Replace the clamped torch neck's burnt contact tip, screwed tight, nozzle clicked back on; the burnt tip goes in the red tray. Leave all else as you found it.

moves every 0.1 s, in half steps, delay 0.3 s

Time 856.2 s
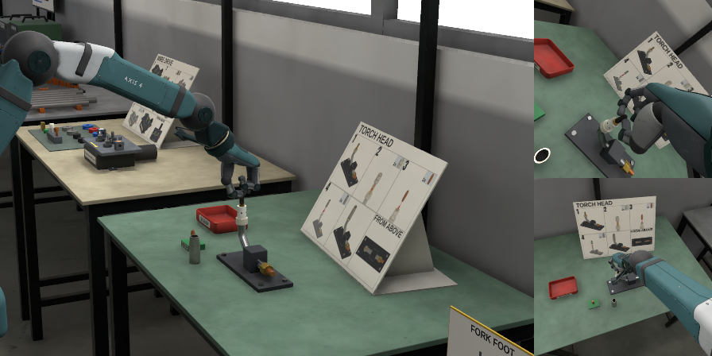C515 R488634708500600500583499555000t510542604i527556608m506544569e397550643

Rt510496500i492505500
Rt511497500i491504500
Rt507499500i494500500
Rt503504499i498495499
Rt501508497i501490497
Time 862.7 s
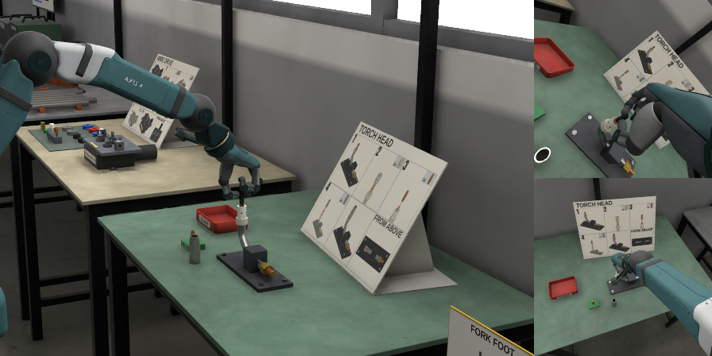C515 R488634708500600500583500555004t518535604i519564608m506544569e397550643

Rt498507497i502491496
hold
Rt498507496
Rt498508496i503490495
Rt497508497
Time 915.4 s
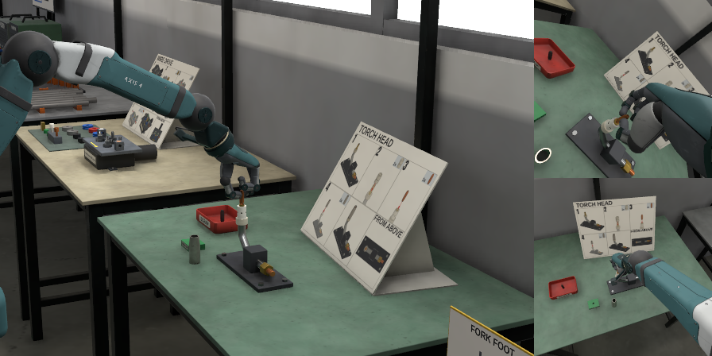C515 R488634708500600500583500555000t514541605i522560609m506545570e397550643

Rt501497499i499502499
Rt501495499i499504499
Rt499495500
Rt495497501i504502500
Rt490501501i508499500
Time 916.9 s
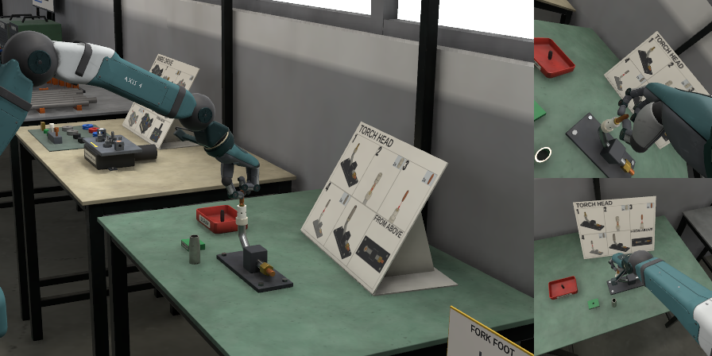C515 R488634708500600500583500555000t509543605i526558608m506545570e397550643

Rt507506496i496494496
Rt507506495
Ri498492496
Ri499492496
Rt501498500i499500499
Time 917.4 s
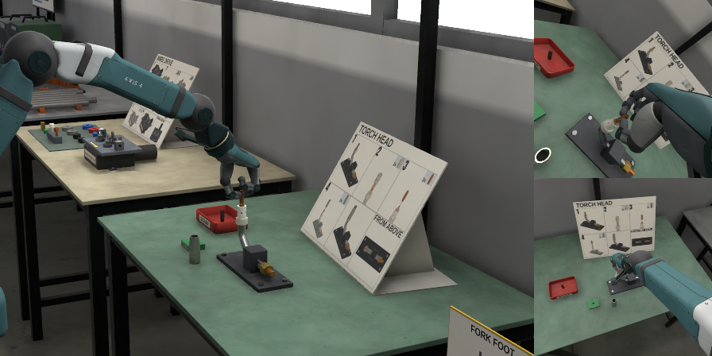C515 R488634708500600500583500555000t516541605i521560608m506545570e397550643

Rt500495500i499504499
hold
Rt497497500i502503500
Rt492500500i507500500
Rt489503500i510497500
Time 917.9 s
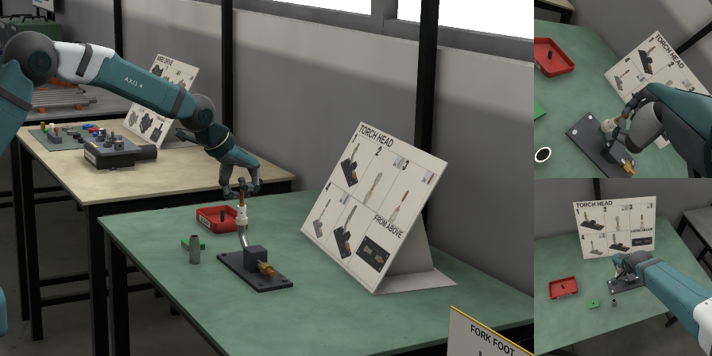C515 R488634708500600500583500555001t519537605i518563607m506545570e397550643

Rt491505500i509495500
Rt496506499i503494499
Rt503507498i498493498
Rt506508497i494492497
Rt507506499
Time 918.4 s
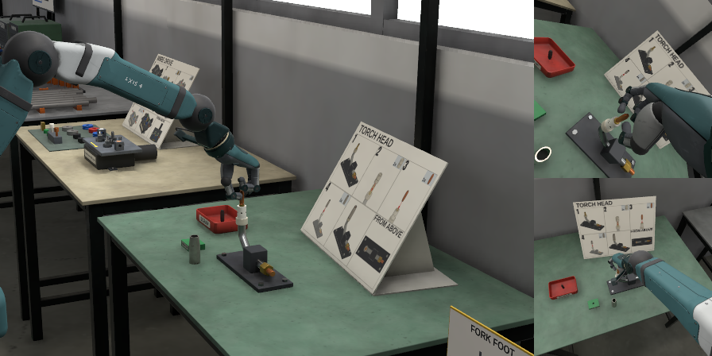C515 R488634708500600500583500555000t507539605i529561607m506545570e397550643

hold
Rt507504497
Rt507505496i497494496
Rt507505496i496494496
Rt507506496i496494496
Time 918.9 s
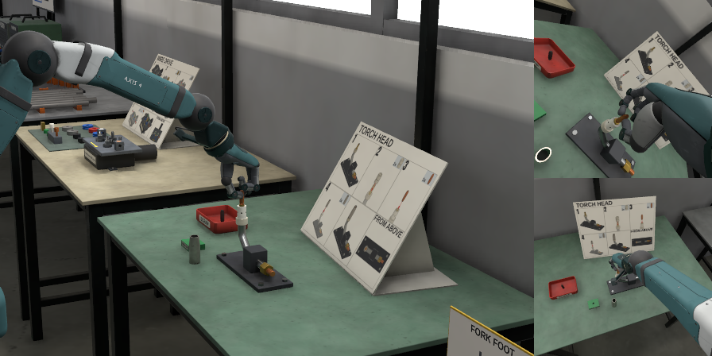C515 R488634708500600500583500555000t510543605i525558608m506545570e397550643

Ri496493496
Rt506507496
hold
Rt502499499i499499499
Rt501496499i499502499
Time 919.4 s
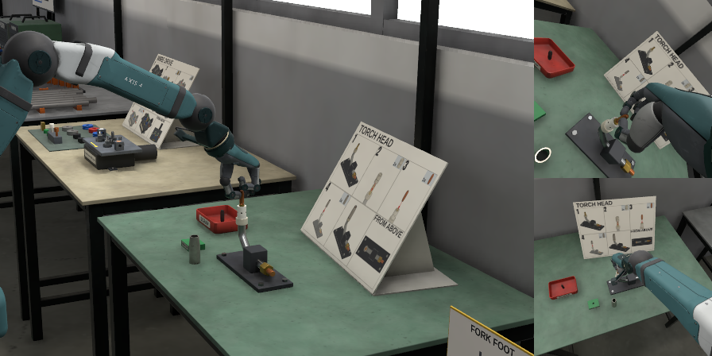C515 R488634708500600500583500555000t517541605i520561608m506545570e397550643

Rt500495499i499504499
Rt499496500i501503500
Rt494498500i505501500
Rt490502500i509498500
Rt489504500i509496500
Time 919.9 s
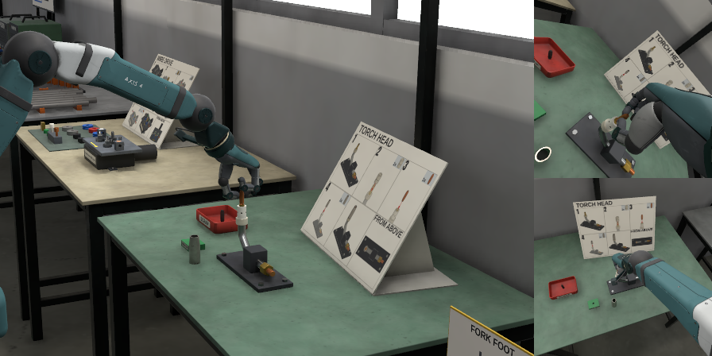C515 R488634708500600500583500555003t519537604i518564607m506545570e397550643

Rt494505500i506495500
Rt500507500i500494499
Rt506508498i496492497
Rt507509497i495491496
Rt506505498i496495498
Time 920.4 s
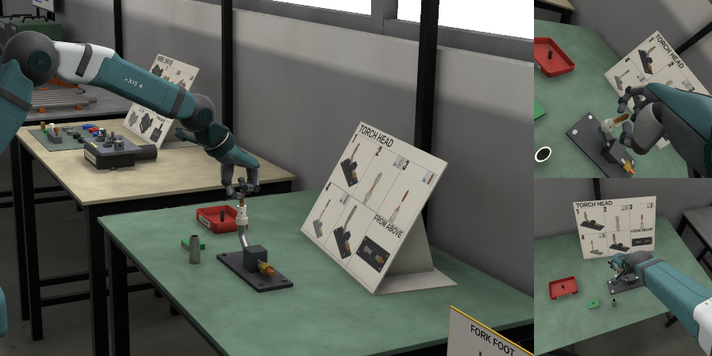C515 R488634708500600500583500555000t507540604i529560607m506545570e397550643

Rt506504498
Rt507504497i496495497
Rt507505496i496494496
Rt507505496i496494496
Ri496493496
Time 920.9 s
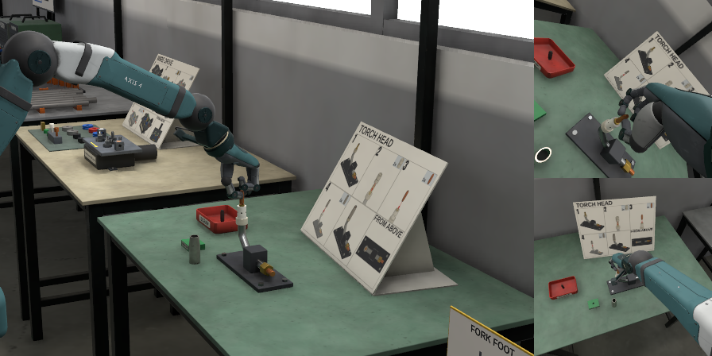C515 R488634708500600500583500555000t511542606i525558608m506545570e397550643

Rt506507495i497493496
Rt505507495
hold
Rt501498499i500501499
Rt500495499i499504499
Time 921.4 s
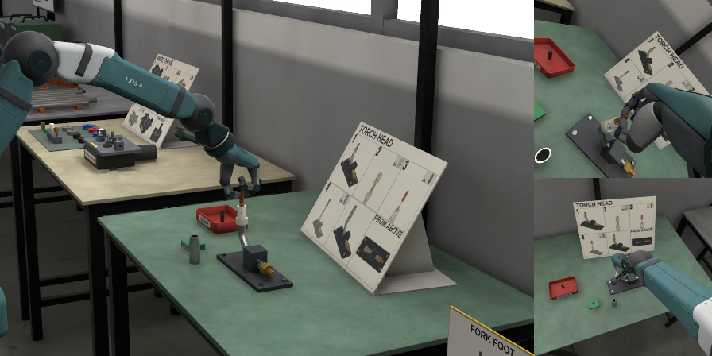C515 R488634708500600500583500555000t518540605i519561608m506545570e397550643

hold
Rt496497500i503502500
Rt491500501i508499500
Rt489503501i511496500
Rt492505500i508495500
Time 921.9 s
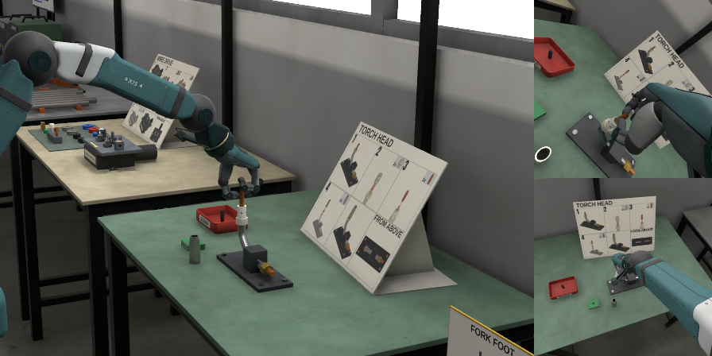C515 R488634708500600500583500555003t519537604i518564607m506545570e397550643

Rt498506499i502494499
Rt503508498i496493498
Rt506509498i494492497
Rt507505499
Ri497495497
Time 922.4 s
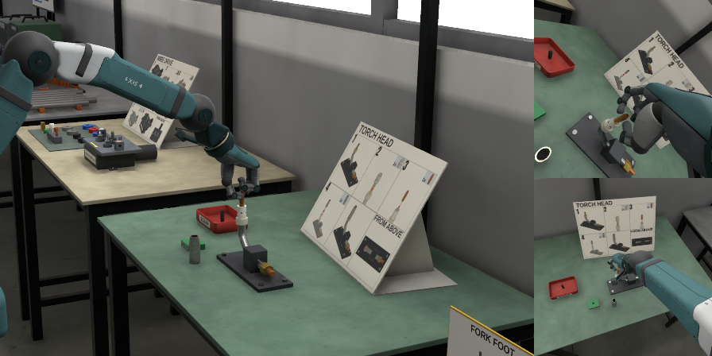C515 R488634708500600500583500555000t508541604i528558607m506545570e397550643

Rt507504497i497494497
Ri496494496
Rt506505496
Rt507506496i496494496
Ri497493496
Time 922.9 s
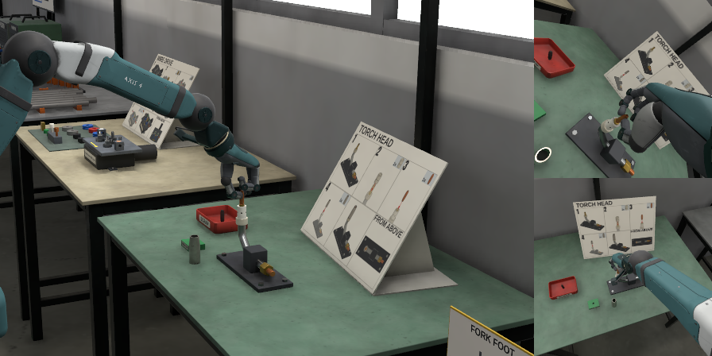C515 R488634708500600500583500555000t512542606i525558608m506545570e397550643

Rt506507496
Rt504507495i499492496
Rt502499499i499500499
Rt501496499i499503499
Rt500495499i499504499
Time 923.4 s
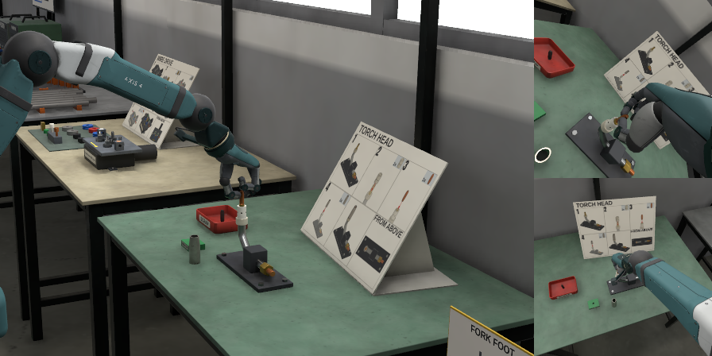C515 R488634708500600500583500555000t517540605i519561608m506545570e397550643

Rt497496500i501503500
Rt493499500i506501500
Rt490502501i510497500
Rt490505500i510495500
Rt495505500i505494500
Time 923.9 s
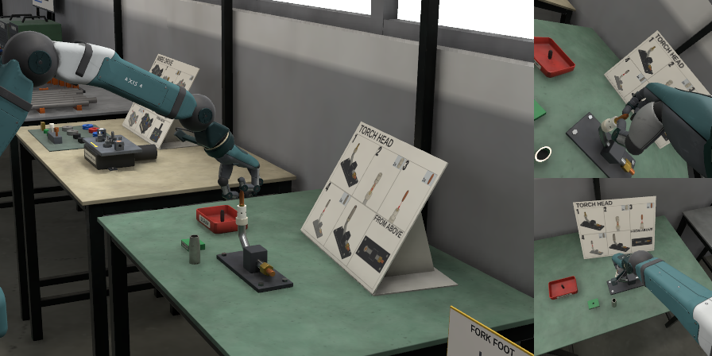C515 R488634708500600500583500555004t517536604i519565607m506545570e397550643

Rt501507499i498493499
Rt506508498i494492497
Rt507508497i495492496
Rt506505498i496495497
Rt507504498
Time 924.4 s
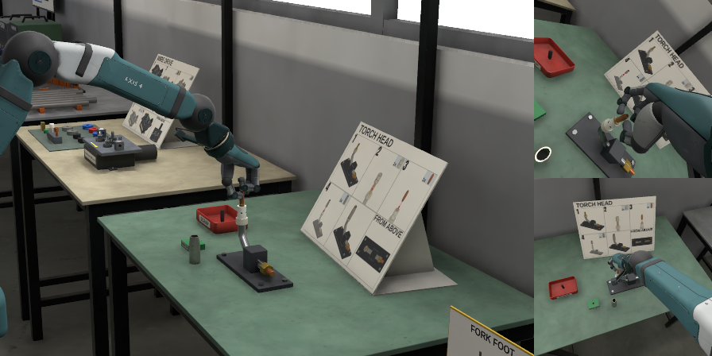C515 R488634708500600500583500555000t509543604i527557607m506545570e397550643

Rt507504497
Rt507505496i496494496
Rt506505496
Rt506506496i496493496
Rt506507496
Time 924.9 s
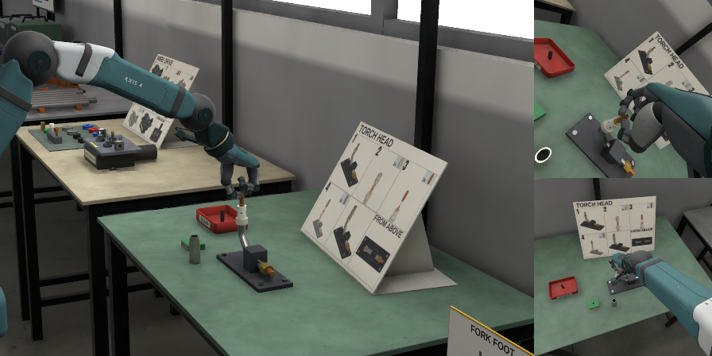C515 R488634708500600500583500555000t512542605i524559608m506545570e397550643

hold
hold
Rt500497499i499502499
Rt501495499i499504499
Rt499495499i500504499
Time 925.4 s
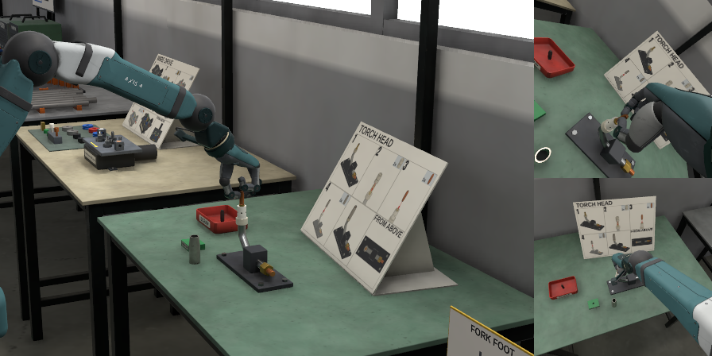C515 R488634708500600500583500555000t519540605i519561608m506545570e397550643

Rt495497500i504502500
Rt490501501i508499500
Rt489504501i510496500
Rt493505500i507495500
Rt499506499i501494499
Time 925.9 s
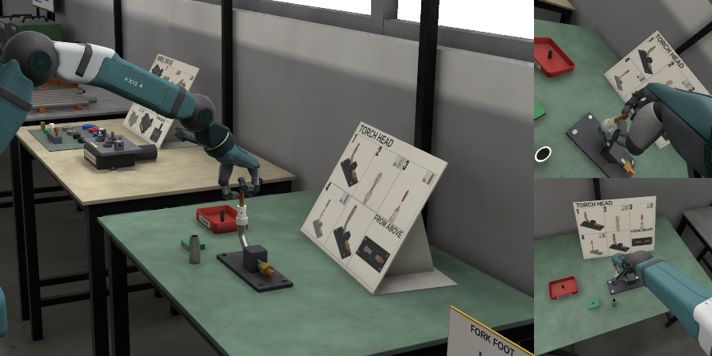C515 R488634708500600500583500555004t516536604i520565608m506545570e397550643

Rt505508498i496492498
Rt507509497i495491497
Rt506505499i496495498
Rt506504498
Rt507504497i496495496
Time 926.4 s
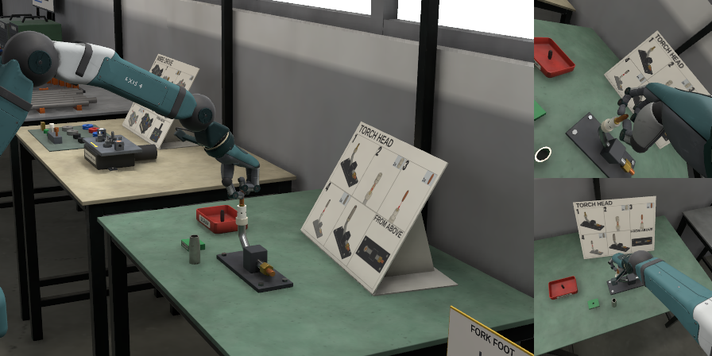C515 R488634708500600500583500555000t509543604i527557607m506545570e397550643

Rt507505496i496494496
Rt507505496i496494496
Rt507506496
Ri497493496
Rt505507496
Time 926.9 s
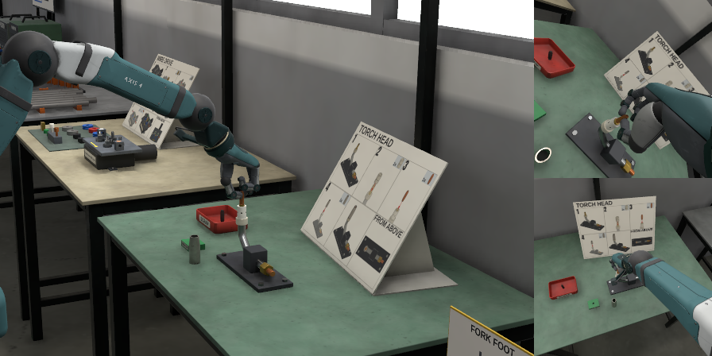C515 R488634708500600500583500555000t512542605i524559608m506545570e397550643

hold
Rt501498499i499500499
Rt501495499i500503499
Ri499504499
Rt497497500i503503500
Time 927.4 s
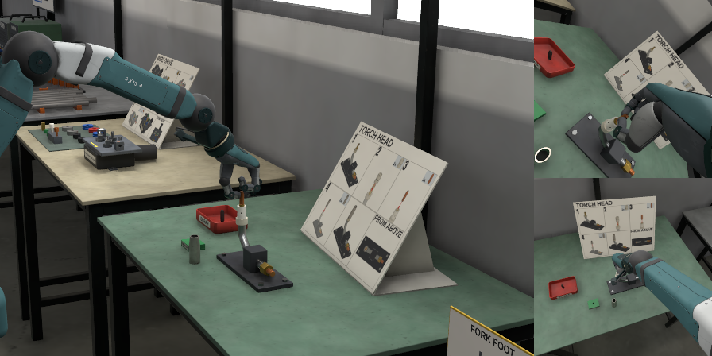C515 R488634708500600500583500555000t519540605i518561608m506545570e397550643

Rt492499500i507500500
Rt489503500i510497500
Rt490505500i508495500
Rt496506500i503494499
Rt503507499i498493498
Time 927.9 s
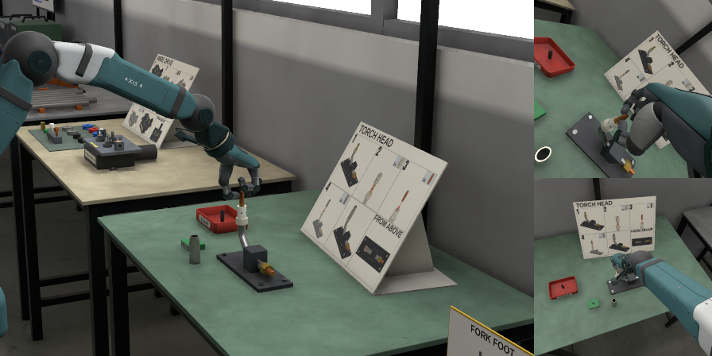C515 R488634708500600500583500555004t514536604i523564608m506545570e397550643

Rt507508498i495492497
Rt507506498i495494498
hold
Rt506504497
Rt507505496i497494496
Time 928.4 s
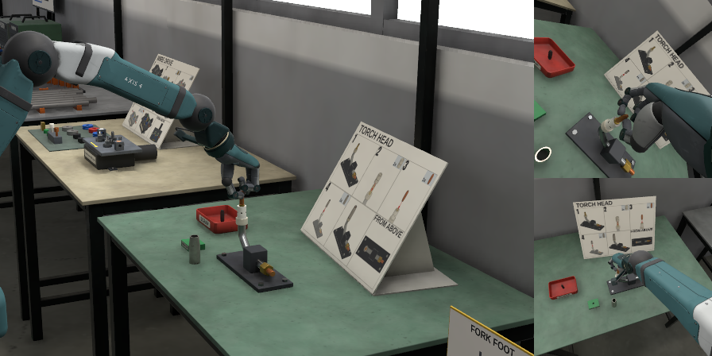C515 R488634708500600500583500555000t509543605i526557607m506545570e397550643

Ri497494496
Rt507506496i496494496
Ri496493496
Rt506507495
hold
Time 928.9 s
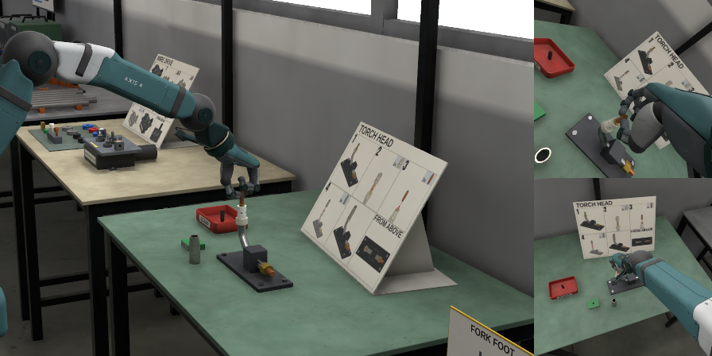C515 R488634708500600500583500555000t514541605i523560608m506545570e397550643

Rt502506496
Rt501503497i500496497
Rt501497499i500502499
Rt501495500i500504500
hold
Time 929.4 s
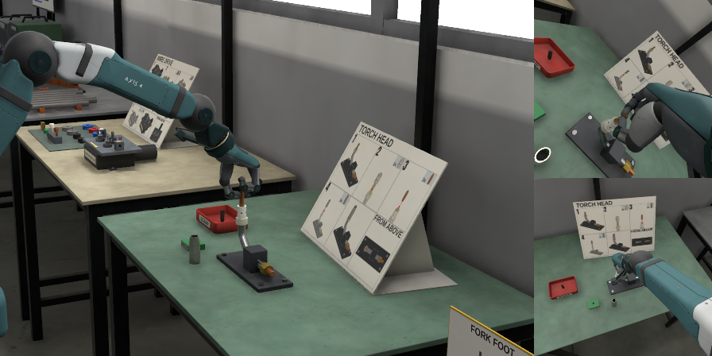C515 R488634708500600500583500555000t519540605i518561608m506545570e397550643

Rt499497500
Ri500501500
hold
Ri500499500
Rt500497502i500498500m500499503
Rt499497502m500499505
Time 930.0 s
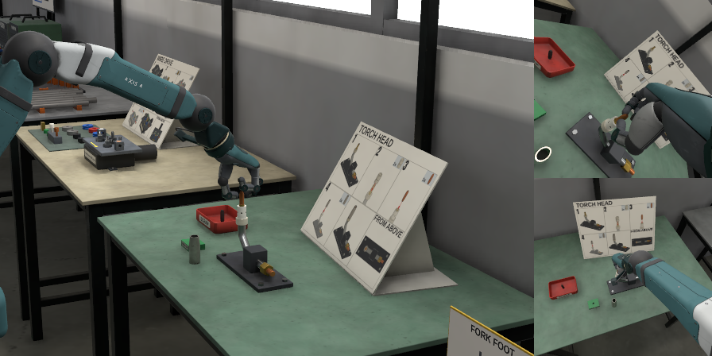C515 R488634708500600500583500555004t519535604i518565608m506545570e397550643

Rt499496502i499500500
R502500502
R505502503
R505502503t500499500
hold
R500500500
hold
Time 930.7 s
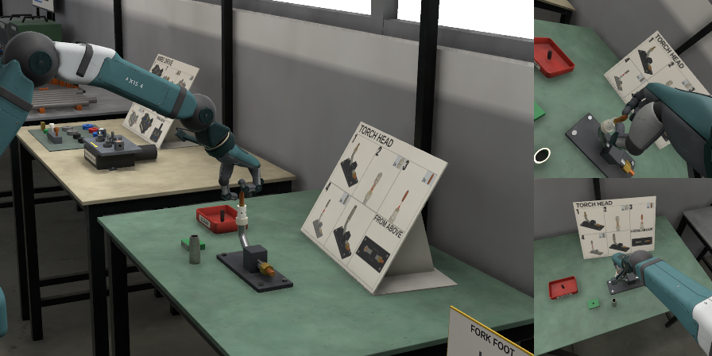C515 R488634708500600500583500555008t518530607i518564608m506544574e397551644

Rt500502500i500498500
Rt500505500i501495500
hold
Ri501495500
Ri500495500
Rt500501500i500497500
Rt500502500i500501500
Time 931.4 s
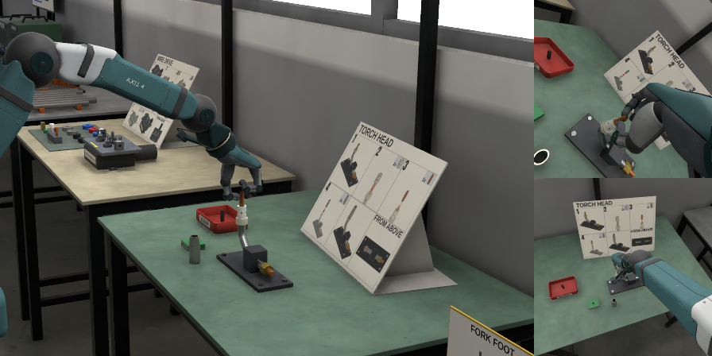C515 R488635708500600500583500555004t518533607i518561608m506544574e398551644

Rt500499499i500498499
Rt500501498i501495498m500500498
Rt500504497i501492496m500500497
Rt501505497m500500497
Rt501505498m500500497
Rm500500497
Ri501493497m500500497
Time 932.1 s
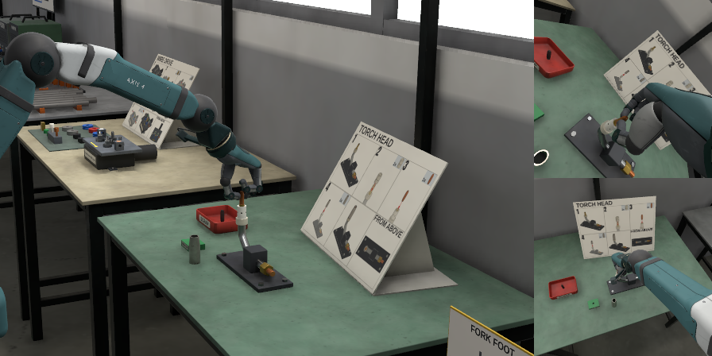C515 R489635709500600500583500555000t518536605i518557608m507544572e398551644

Rm500500497
Rm500500497
hold
Rm500500497
hold
hold
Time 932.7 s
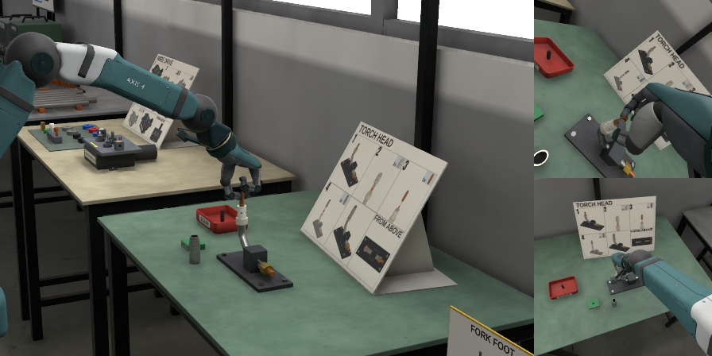C515 R489635709500600500583500555000t518536606i518557608m507544568e398551644

Ri501495498m500500501
Rt500499499i500503499m500500503
Rt500497500i501505500m500500504
Rt497498500i503504500
Rt493499500i506500500m500500503
Rt490501500i508497500
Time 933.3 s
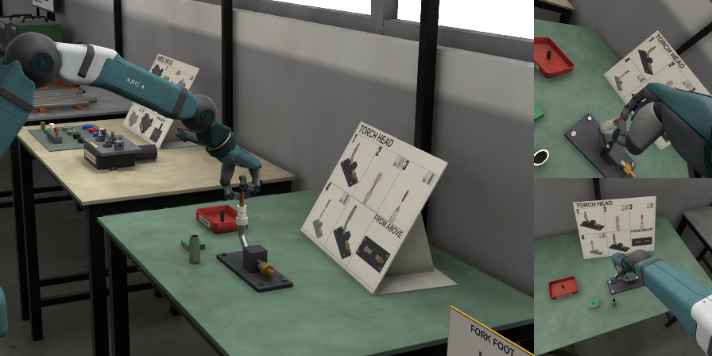C515 R489635709500600500583500555001t518535605i518558608m507544566e398551644

Rt492502500i506496500m500500502
Rt498504500i502495500
Rt503507499i497493498m500500501
Rt507509498i495491497m500500501
Rt507506498
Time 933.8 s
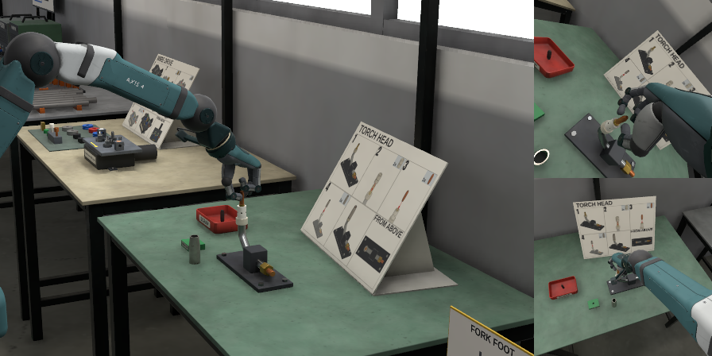C515 R488635708500600500583500555000t508535605i528557608m507544570e398551644

Ri496494497
Rt506505497m500500501
Rt506505497
Rt506506496
Rt507506496i497494495
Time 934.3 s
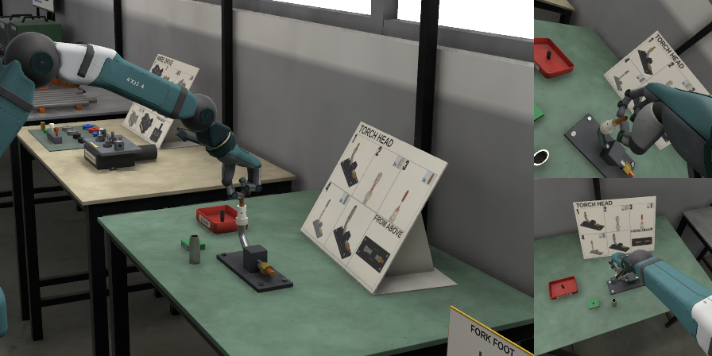C515 R489634709500600500583500555000t512538606i525555609m507544571e397551644

Ri496493496
Rt506507496
Ri499492496
Rt501499500i499500499
Rt501498499i500503499
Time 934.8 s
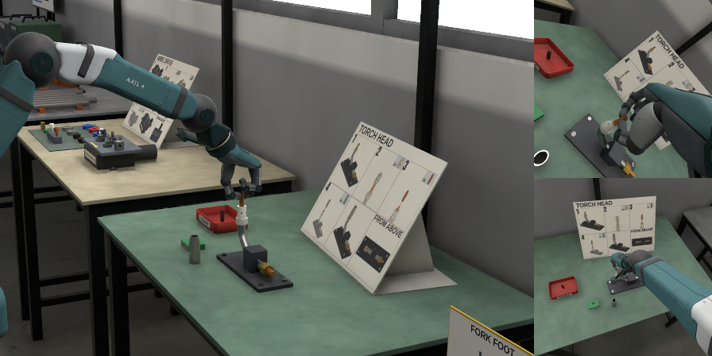C515 R489634709500600500583500555000t517537606i520557609m507544572e398551644

Rt501497499i499504499
Rt499498500i501503500
Rt494499500i505501500
Rt490501501i508498500
Rt490502500i508496500
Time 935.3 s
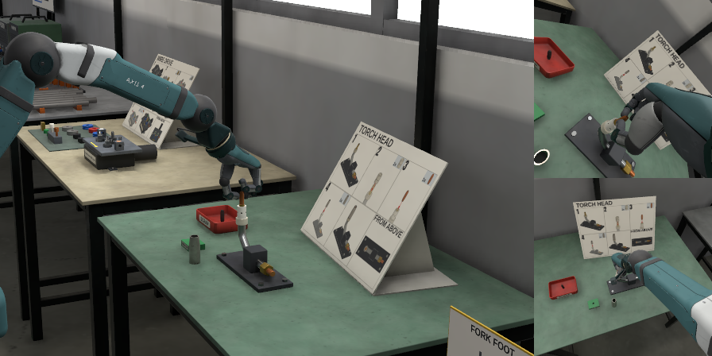C515 R488635709500600500583500555002t519534605i518560608m507544572e398551644

Rt494503500i504495500
Rt501506499i500494498
Rt506508498i496492497
Rt507509497i495492496
Rt506505498i496494497
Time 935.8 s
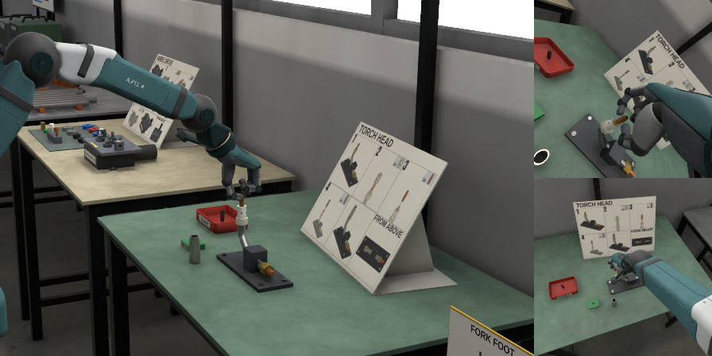C515 R488635708500600500583500555000t508536606i527556609m507544572e398551644

hold
Rt507505497i496494496
hold
Rt507506496i496494496
Ri496493496
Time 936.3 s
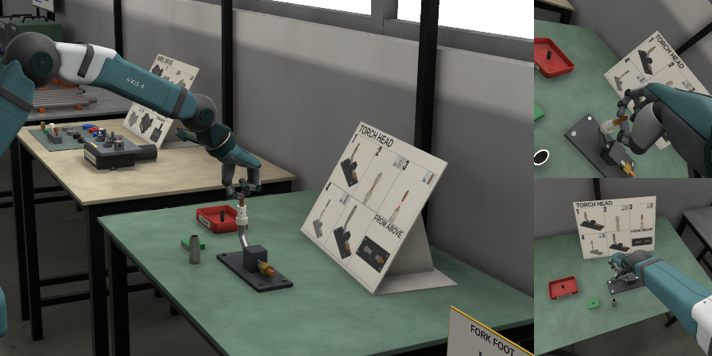C515 R488634709500600500583500555000t511539606i525554608m507544572e397551644

Rt506507496
hold
Rt504508496i501492496
Rt501498499i500501499
Rt501497499i499504499
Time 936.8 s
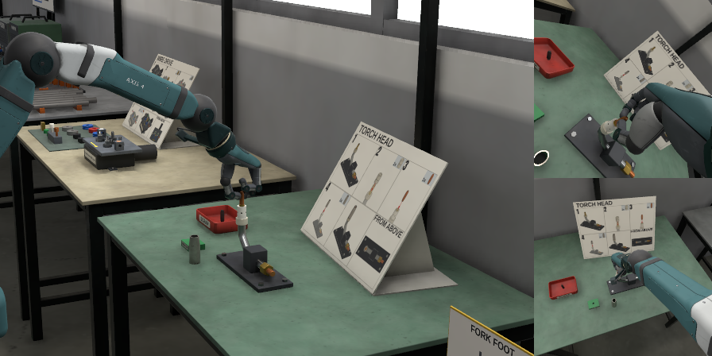C515 R489634709500600500583500555000t518537606i519557609m507544572e397551644

Rt499497499i499504499
Rt496498500i503502500
Rt491500500i507499500
Rt490502501i509497500
Rt492503500i506496500
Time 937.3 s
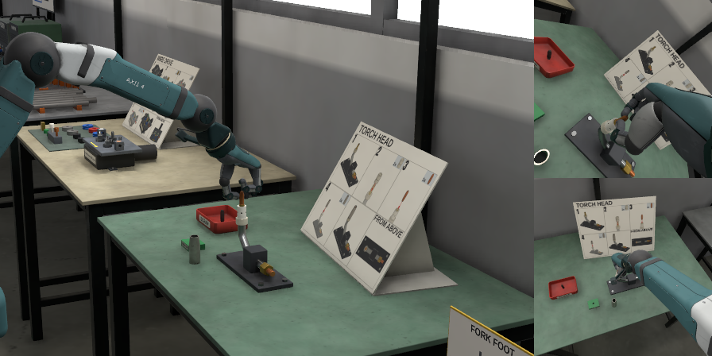C515 R488635709500600500583500555002t519534605i518560608m507544572e398551644

Rt498505500i501495499
Rt504507498i497492497
Rt507509497i495491496
Rt507505498
hold
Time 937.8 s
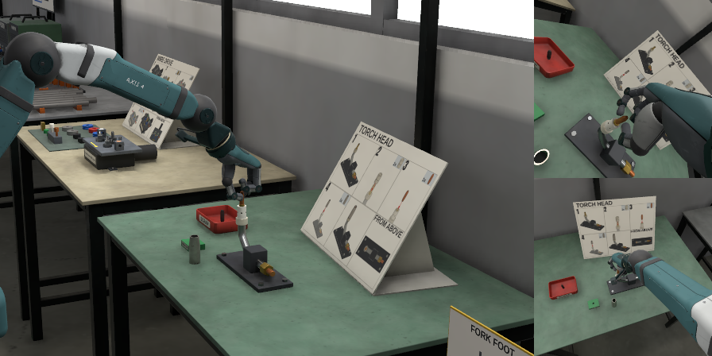C515 R488635708500600500583500555000t508538606i527555608m507544572e398551644

Ri495494497
Rt506505497
Rt506506496i495494496
Rt507507496
hold
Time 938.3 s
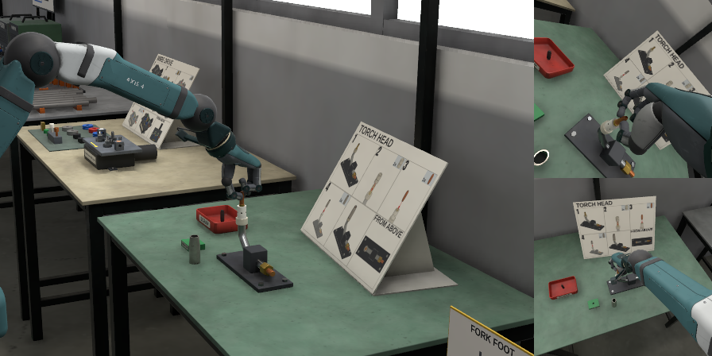C515 R488634709500600500583500555000t512538606i525554608m507544572e397551644

Rt505508496i499492496
hold
Rt501499499i499501499
Rt501497499i500504499
Ri500504499
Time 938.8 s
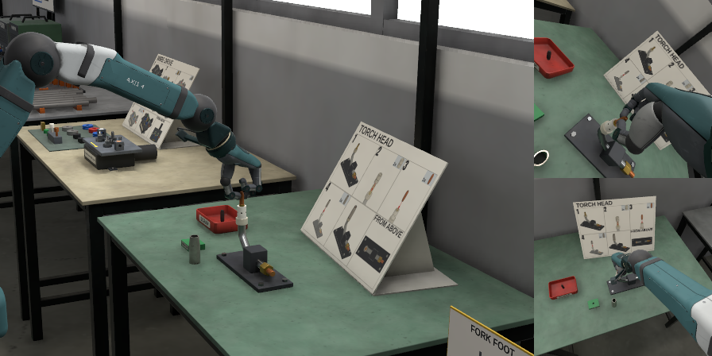C515 R489634709500600500583500555000t518537606i519557609m507544572e398551644

Rt498498500i502503500
Rt493499500i505500500
Rt490501500i509497500
Rt491502500i508496500
Rt495504500i503495499
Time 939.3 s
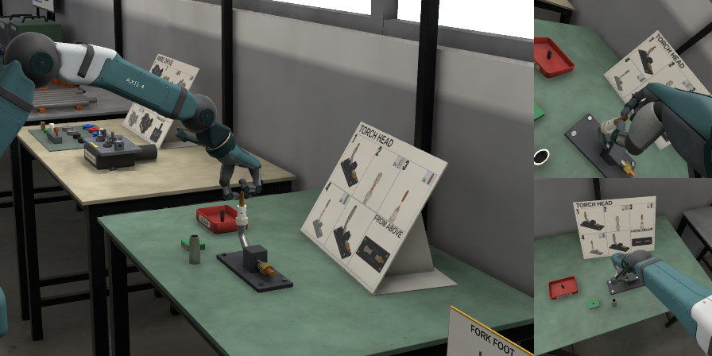C515 R488635708500600500583500555003t518534606i519561608m507544572e398551644

Rt502506499i498493498
Rt506509498i495491497
Rt507507498i495493497
Rt506505498
hold
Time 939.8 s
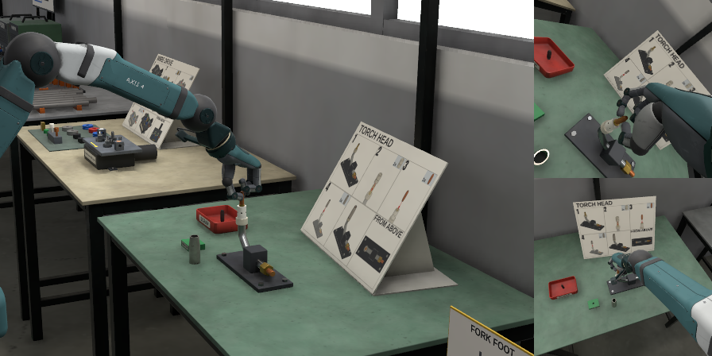C515 R488635708500600500583500555000t509538605i527555608m507544572e398551644

Rt506505497i497494496
Rt507506497i497494496
Rt507506496i497494496
Rt507506496i497493496
Rt506507496
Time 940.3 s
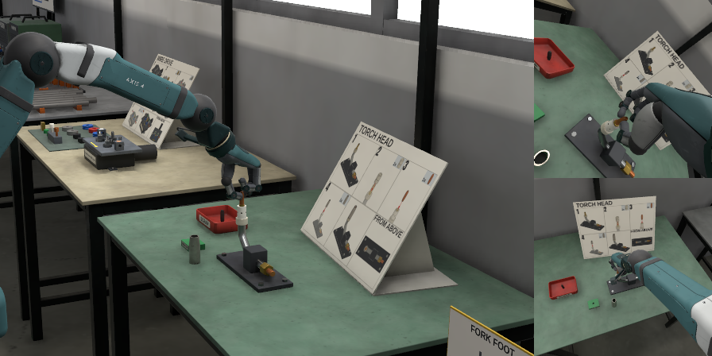C515 R488634709500600500583500555000t512538606i524555609m507544572e397551644

Rt505507496
Rt502499499i498500499
R505502493t502498499i498503499
R504500491t500496500i498505500
Rt498497500i500504500
